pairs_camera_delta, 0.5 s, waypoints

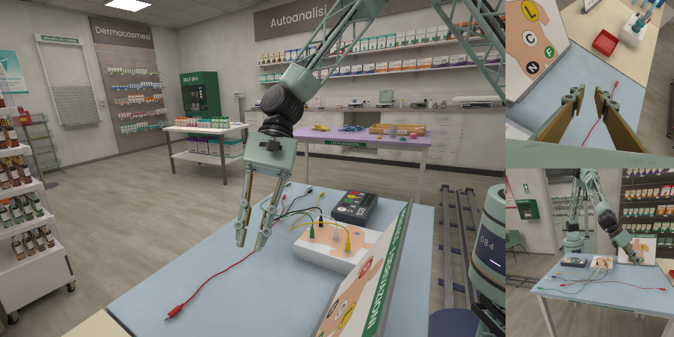R -4 157 557, -24 94 -25, -96 -20 18, 28. Camera 451, -6 -95 -30

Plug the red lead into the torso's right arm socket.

position x=-149 y=+90 z=-15 rotation rx=-28.0 ry=+18.5 rz=+7.0
